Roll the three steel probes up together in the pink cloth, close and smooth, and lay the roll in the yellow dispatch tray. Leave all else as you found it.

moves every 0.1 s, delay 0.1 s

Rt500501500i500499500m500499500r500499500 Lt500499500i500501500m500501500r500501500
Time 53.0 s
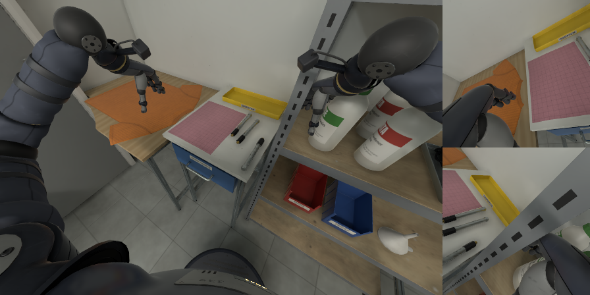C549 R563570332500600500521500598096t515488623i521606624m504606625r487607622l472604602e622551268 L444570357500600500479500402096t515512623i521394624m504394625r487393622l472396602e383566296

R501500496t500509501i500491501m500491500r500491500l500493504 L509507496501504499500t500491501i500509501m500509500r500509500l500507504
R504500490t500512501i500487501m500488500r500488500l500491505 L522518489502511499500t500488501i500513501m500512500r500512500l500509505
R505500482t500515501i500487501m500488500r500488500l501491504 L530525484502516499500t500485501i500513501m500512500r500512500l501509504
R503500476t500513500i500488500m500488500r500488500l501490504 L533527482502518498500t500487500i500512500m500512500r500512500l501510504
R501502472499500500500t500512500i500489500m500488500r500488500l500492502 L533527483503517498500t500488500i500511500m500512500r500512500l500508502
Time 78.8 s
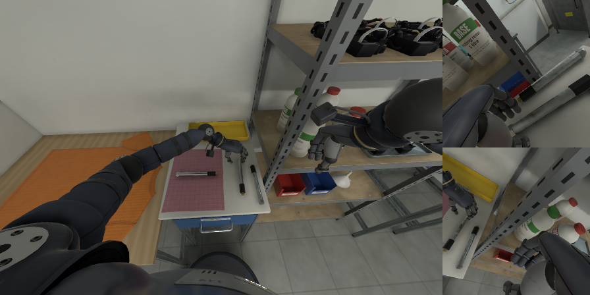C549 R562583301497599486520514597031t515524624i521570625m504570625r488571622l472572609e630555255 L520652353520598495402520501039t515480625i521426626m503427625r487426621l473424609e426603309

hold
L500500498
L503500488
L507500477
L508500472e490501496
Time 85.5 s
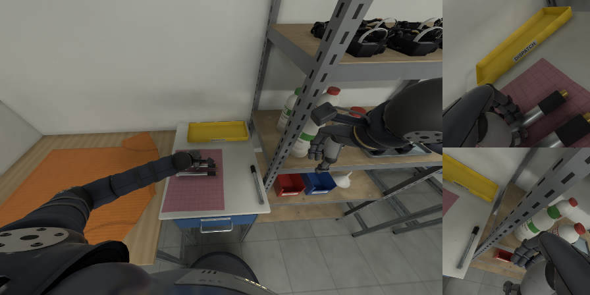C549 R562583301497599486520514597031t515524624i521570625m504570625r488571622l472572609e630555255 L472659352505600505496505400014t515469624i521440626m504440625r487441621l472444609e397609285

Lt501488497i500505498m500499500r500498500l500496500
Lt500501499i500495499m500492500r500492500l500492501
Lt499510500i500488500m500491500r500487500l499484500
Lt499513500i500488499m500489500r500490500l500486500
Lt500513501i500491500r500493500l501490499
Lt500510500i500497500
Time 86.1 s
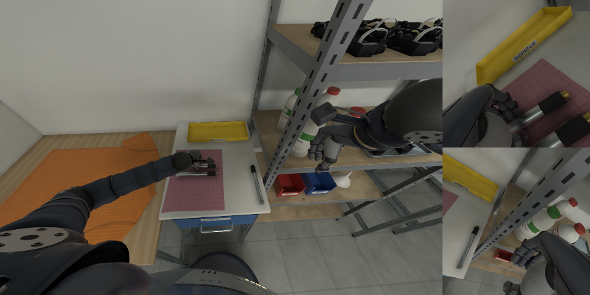C549 R562583301497599486520514597031t515524624i521570625m504570625r488571622l472572609e630555255 L472659352505600505496505400033t515476624i521428625m504428625r487428622l472427610e397609285

Lt500507500
L500501500500500501500t500505500i500501500l500499500
L500500501500500503500
L500499502499500504500t500502501
L501498503494499503500
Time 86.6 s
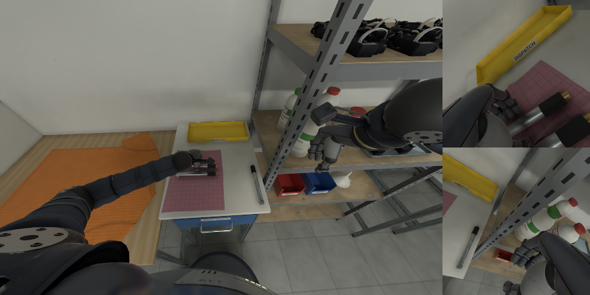C549 R562583301497599486520514597031t515524624i521570625m504570625r488571622l472572609e630555255 L472659352502600504495505400042t515483624i521426625m504426625r487426622l473424609e398609286

L501496504489498502500t500499500r500502500l500502500
L500495504485498501500t500490499i500504500m500502500r500505500l500505500
L500495502483498500500t501484497i500508498m500504499l500505500
L500496498483498500500t501483496i500509498m500505499r500504500l500504500
L500497494485499500500t499505501i500496501m500499501r500496500l500496500
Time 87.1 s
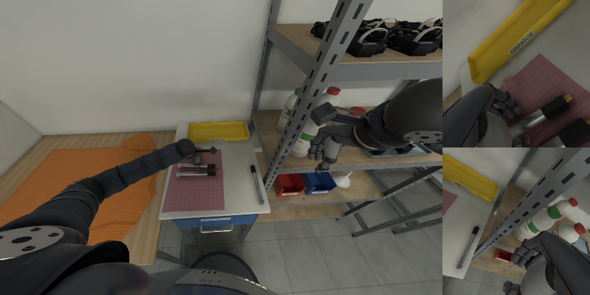C549 R562583301497599486520514597031t515524624i521570625m504570625r488571622l472572609e630555255 L472657352500598480499480402026t516472623i521433624m504429624r487431622l473429609e404607294

L501496490489499500500m500497501
L500495488494498500500t499510502
L500495486497498500500i500498500
L500496486l500499500e494497498
L500496488
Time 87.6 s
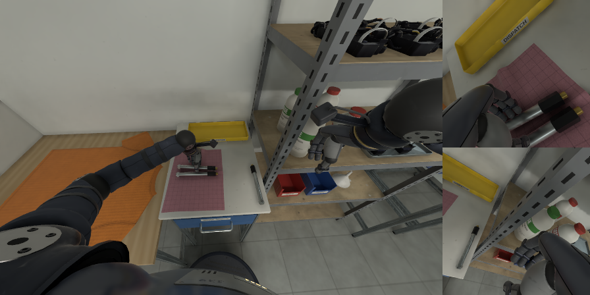C549 R562583301497599486520514597031t515524624i521570625m504570625r488571622l472572609e630555255 L472655346501594466502466406038t515479624i521427626m504427625r487426622l473425609e404606294

L500496489
L500497490
L500497492
L500495495503500500500
L500493497507500500500
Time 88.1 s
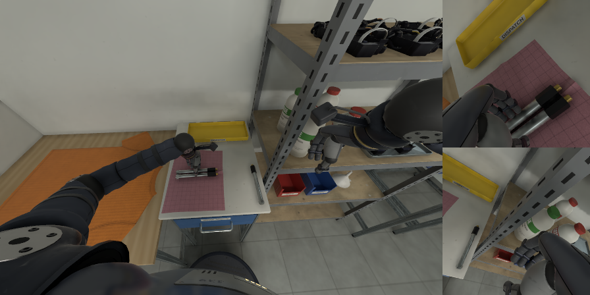C549 R562583301497599486520514597031t515524624i521570625m504570625r488571622l472572609e630555255 L472653341501594467502467406038t515479624i521426625m504426625r487426622l473424609e402606293

L501489498512500500500
L503486497514502500500
L510488496511507499500
L519493495507512497500
L524497495505516497500
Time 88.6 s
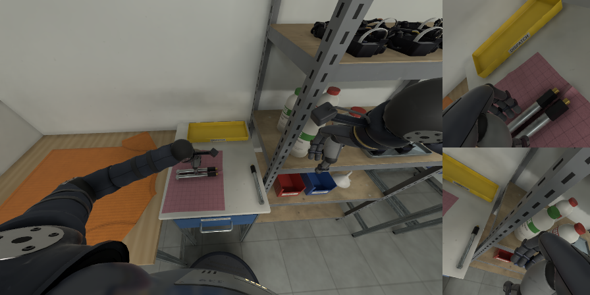C549 R562583301497599486520514597031t515524624i521570625m504570625r488571622l472572609e631555255 L475647340501599486494486401038t515479624i521426625m504427625r487426622l473424609e399606291

L527500494504518497500
L528500494503518496500
L527500494503518496500
L526500494503518496500
L527500494503518496500
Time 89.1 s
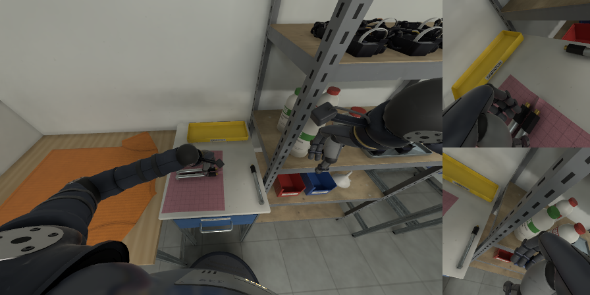C549 R562583301497599486520514597031t515524624i521570625m504570625r488571622l472572609e630555255 L490647337503600492461494408038t515479624i521426625m504427625r487426622l473424609e402607292

L527499495503518496500
L527500494502518496500e508498508
L527500494502518496500
L526500494503518496500
L526500494503518496500
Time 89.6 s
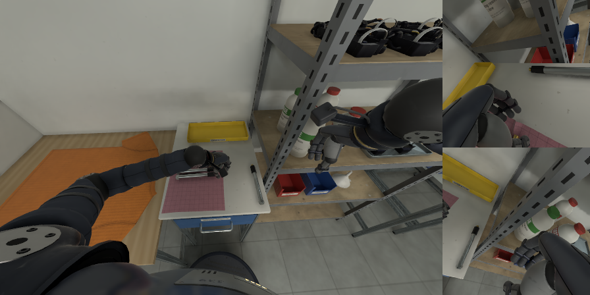C549 R562583301497599486520514597031t515524624i521570625m504570625r488571622l472572609e630555255 L505647334508600495432502426038t515479624i521426625m504427625r487426622l473424609e407607296

L527499494503518496500
L527499495503518497500
L527500494503518497500
L527500494503518496500
L526500495503518496500
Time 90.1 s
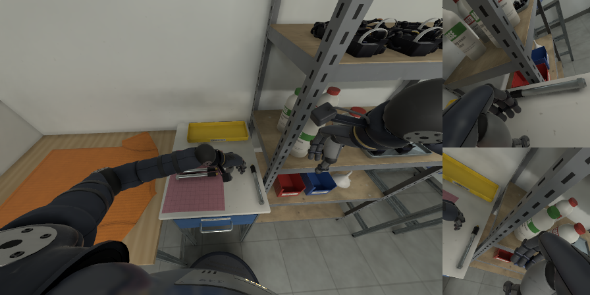C549 R562583301497599486520514597031t515524624i521570625m504570625r488571622l472572609e630555255 L520647330513599497412510454038t515479624i521426625m504427625r487426622l473424609e415607301

L526500495503518496500
L526500495503517496500
L526502495502516496500
L525505495502515497500
L523511497502511498500
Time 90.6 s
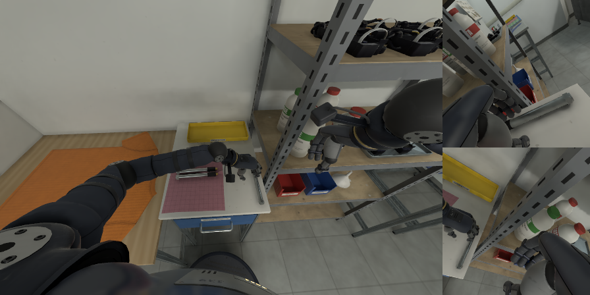C549 R562583301497599486520514597031t515524624i521570625m504570625r488571622l472572609e630555255 L535648328519598497403518485038t515479624i521426625m504427625r487426622l473424609e426606307

L519515499501506499500
L511511499
hold
hold
L499500500
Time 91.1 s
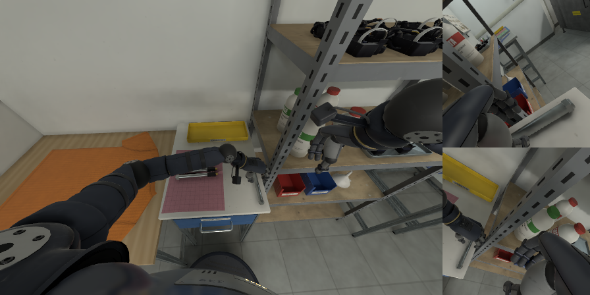C549 R562583301497599486520514597031t515524624i521570625m504570625r488571622l472572609e630555255 L541652327520598497402520494038t515479624i521426625m504427625r487426622l473424609e432607307

L499501500t500496500i500505500m500504500r500504500l500504500
L500506501m500505500r500505500l500505500
L500511501t500496500i500505500m500505500r500505500
L500513500t500496500i500505500m500505500r500505500l500505500
L500512500i500505500m500505500r500505500l500505500
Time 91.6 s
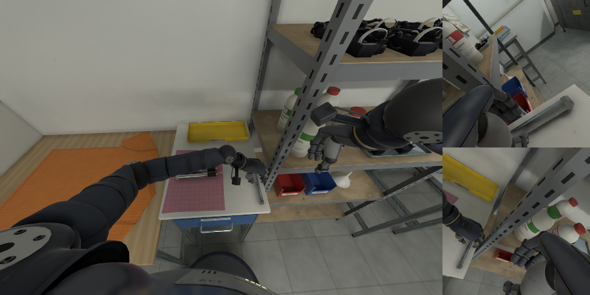C549 R562583301497599486520514597031t515524624i521570625m504570625r488571622l472572609e630555255 L541656327520598497402520494028t515475624i521432626m504432625r487432622l472429609e432609306

L499510501t500497500i500506500m500505500r500505500l500505500
L499506500t500496500i500506500m500505500r500505500l500505500
L499504500500500501500i500506500m500505500r500505500l500505500
Lt500496500i500501500m500505500r500505500l500505500
Lt500501500i500502499m500501500r500506500l500507500
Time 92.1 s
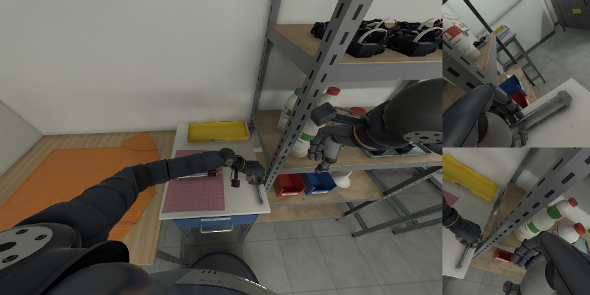C549 R562583302497599486520514597031t515524624i521570625m504570625r488571622l472572609e631555255 L541659328519598497402519494016t515471624i521440626m504439626r487440622l472437609e433609306

Lt500494498i500505498m500501499r500501500
Lt501487496i500509497m500502498r500502499
Lt501482495i499509497m501503498r501503499
Lt501484495i499509497
Lm500504499
Li500510497
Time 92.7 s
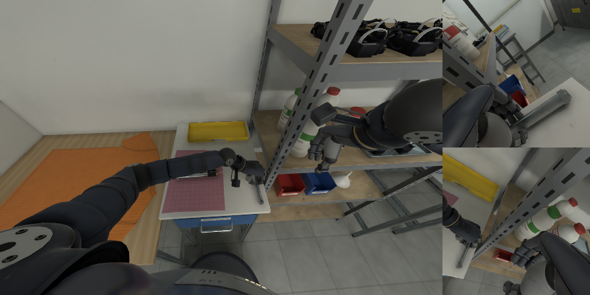C549 R562583301497599486520514597031t515524624i521570625m504570625r488571622l472572609e631555255 L541659328519598497402519494014t516469624i521441625m504440625r488441622l472444609e433609306

L500502499r500504498
L499498499
L498492499
L496481500e492490506
L493473500500499500500r500502499
L488475502499496501500
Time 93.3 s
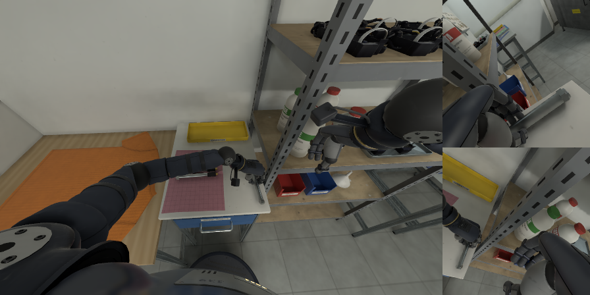C549 R562583301497599486520514597031t515524624i521570625m504570625r488571622l472572609e630555255 L539653328519598497402519493014t516470624i522441626m504441625r487442621l472444609e430606307

L485481503498492501500
L479489506497488502500
L475496507496485504500
L473498508496483504500t499484496
L472499508496482504500
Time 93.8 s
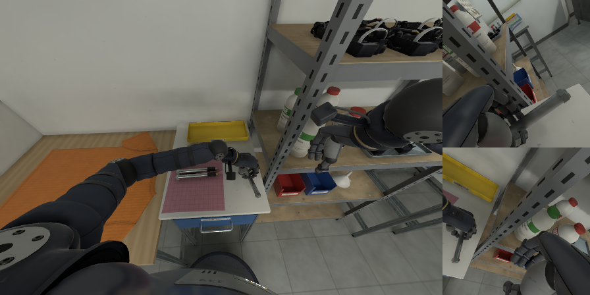C549 R562583301497599486520514597031t515524624i521570625m504570625r488571622l472572609e630555255 L529647330516599496405514473014t516470624i522441626m504441625r487442621l472444609e420604305

L471500507496482504500
L472500508496482504500
L472500508495482504500
L472500508496482504500
L472500508496483504500
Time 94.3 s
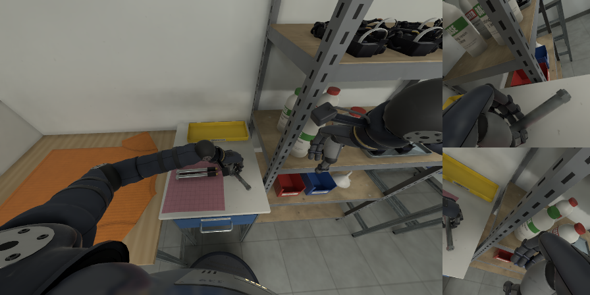C549 R562583301497599486520514597031t515524624i521570625m504570625r488571622l472572609e630555255 L513647335511599492419504441014t516470624i522441626m504441625r487442621l472444609e410604301

L472500509496483504500
L472500509495482505500
L472500508495482505500
L471499509496482504500
L471500508496483504500
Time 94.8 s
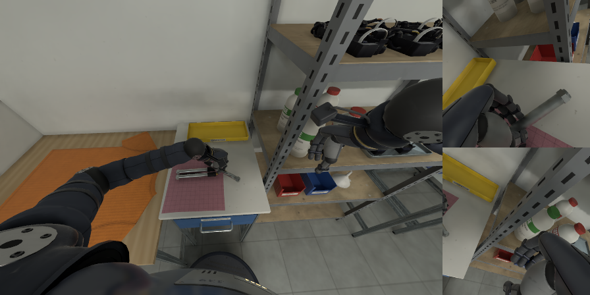C549 R562583301497599486520514597031t515524624i521570625m504570625r488571622l472572609e630555255 L497647339506599487444493418014t516470624i522441626m504441625r487442621l472444609e404603297

L472500508496483504500e490493498
L472500508496482504500
L471499509496482505500
L472500508495483504500
L472500508495483504500
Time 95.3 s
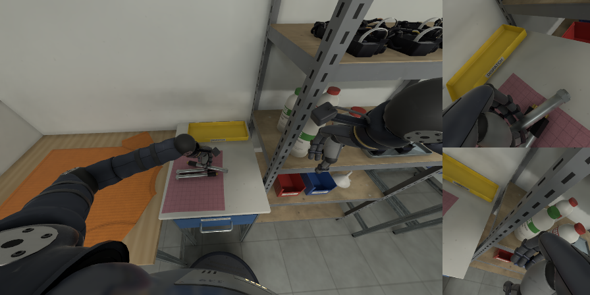C549 R562583301497599486520514597031t515524624i521570625m504570625r488571622l472572609e630555255 L482646344505598481475482405014t516470624i522441626m504441625r487442621l472444609e399600296

L473501508496483504500
L478506507497486504500
L484511504498490503500
L492508502
Lt498484495m501503499
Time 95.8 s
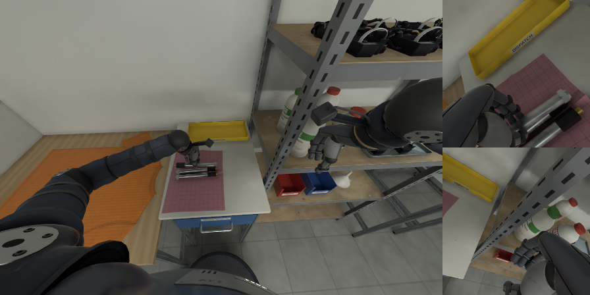C549 R562582301497599486520514597031t515524624i521570625m504570625r488571622l472572609e630555255 L470650347505597476501476403014t516470624i522441626m504441625r487442621l472444609e397600294

hold
hold
L501502494500498500500
L500505489500496500500
L500506488500496500500
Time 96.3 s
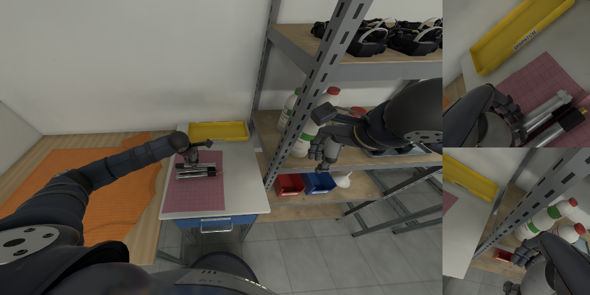C549 R562583301497599486520514597031t515524624i521570625m504570625r488571622l472572609e630555255 L470650346505597476503476403014t515469624i522441626m505440625r487441621l472444609e397600293

L500505490500497500500
L500505494
L500506497
hold
hold
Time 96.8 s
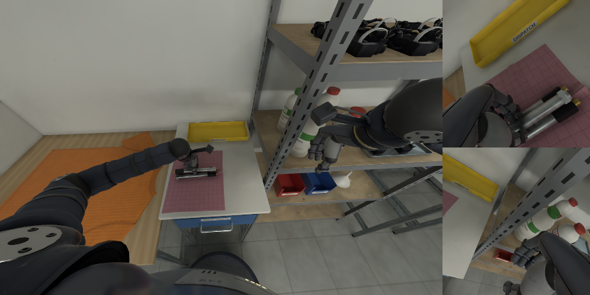C549 R562583301497599486520514597031t515524624i521570625m504570625r488571622l472572609e630555255 L470654342506597476506476403014t515470624i522441625m505440625r487441621l472444609e396602291

L500500500
hold
R497501501t500496500i500504500m500504500r500504500l500504500 Lt500488496i499507498m500503499r501502499
R479508505502497500500t500495500i500505500m500505500r500505500l500505500 Lt500496499i500502500m500501500r500501500
R460516509504494500500 Lt500501500i500499500m500499500r500499500l500499500
R451519512505492499500 Lt500502500i500498500m500498500r500498500l500497500
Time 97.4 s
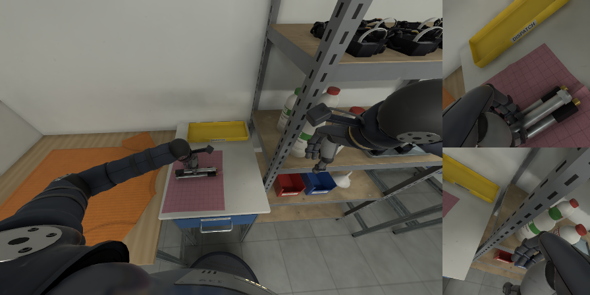C549 R556585303497599488517512598039t515520624i521574625m504574625r488575622l472576609e625556264 L470653342506597476506476403015t515470624i521440626m504440626r487441622l472444609e396602292

R450520513505493499500 Lt500503500i500497500m500496500r500496500l500496500
R451520512504493500500 L500497500t500503500i500495500m500495500r500495500l500495500
R453520512504493500500 L500492499t500510500i500485500m500487500r500487500l500485500
R458521516504494501500 L500482500t500508500i500486500m500488500r500488500
R462523519504495501500 L497476502i500491500r500491500l501489500
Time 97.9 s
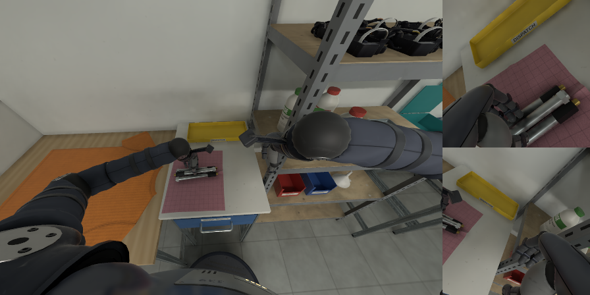C549 R530596310500600496504504600041t515519624i521575625m504575625r488575622l472577609e607561284 L470651342506597476506476403034t515478625i521430626m504430625r487430622l472431610e396601292

R467526524503496501500 L489481509502500500500i500498500m500498500l500494500
R471528528502497501500 L480489517505501500500e486486496
R476530532 L473497523507501500500e483485493
R480532535501499501500 L469500526508501500500
R484533538 L468502527508502500500
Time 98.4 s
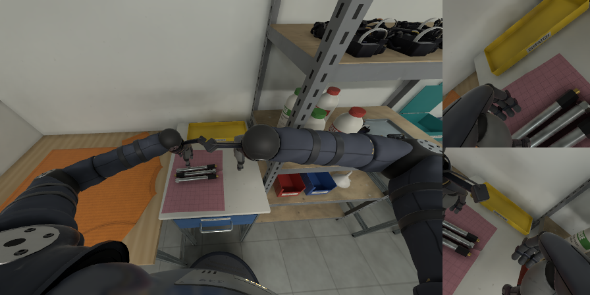C549 R513611326499600499498501600041t515519624i521575625m504575625r488575622l472577609e594570292 L460644351506599484505484401042t515482624i521425626m504425626r487424622l472423610e389594290

R486533539501500502500 L469502527508502500500
R486533540 L471504526507501500500
R486534540 L474507524507501500500
R486534540500501502500 L480514521505501500500
R486533540 L487520518503500500500
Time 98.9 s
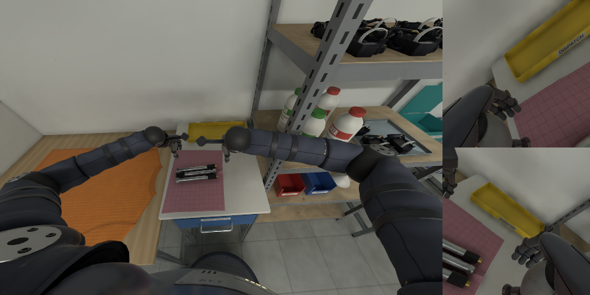C549 R504630347497600499498501600041t515519624i521575625m504575625r488575622l472577609e582578295 L445647365505600497502497400042t515482624i521425626m504425626r487424622l472423610e384591286

R487533539 L494524515502500500500
R489533537501500501500 L499526511
R492533531 L500521506
R495532525 L501514501
R499531519 L501506499
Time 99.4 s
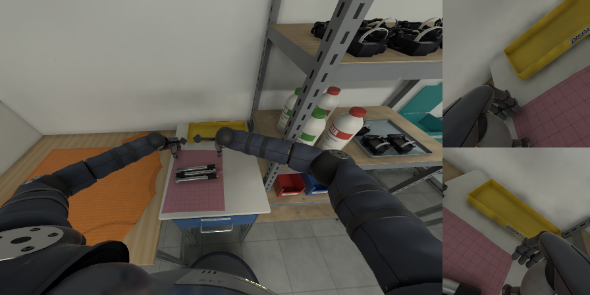C549 R498648365496600499498501600041t515519624i521575625m504575625r488575622l472577609e565585296 L442659371505600499502499400042t515482624i521425626m504425625r487424622l472423610e388596287

R501529514
R502523509500500501500 L501503499
R502515504 Lm499499501
R502507502 L500503499
hold
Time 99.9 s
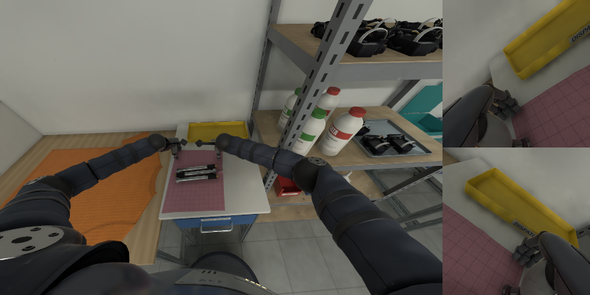C549 R497659371495600499497501600041t515519624i521575625m504574625r488575622l472577609e560589295 L442659372505600500502500400041t515482624i521425626m504426625r487424622l472423610e388596287

Lm500498501
hold
R501499500m500501501 L500501499t500503500i500496500m500494501r500496500l500496500
R501484500 L500492499t500513500i499486499m500484500r500489500l501491500
R501467499e513487504 L500480499t500511500i500488500m500482500
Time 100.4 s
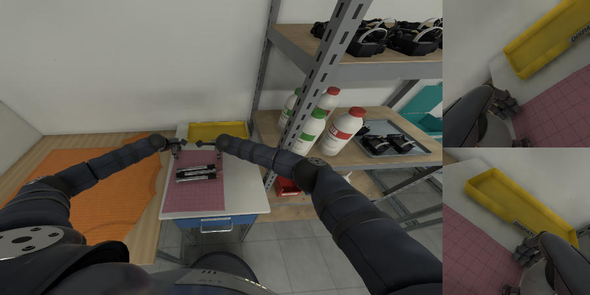C549 R497657370495600499497501600041t515519624i521575625m504575626r488575622l472577609e561588296 L442658371505600500502499400052t515486625i521420626m504419626r487420622l472418610e388596287

R505461492e520485504 L500473500i500494500m500491500
R509467482e526488501 L502472498m500501500l500497500
R516476469499500499500 L506477493
R521484459499500498500 L511483487500499500500m500503500
R523488454499500498500 L517491479500498500500
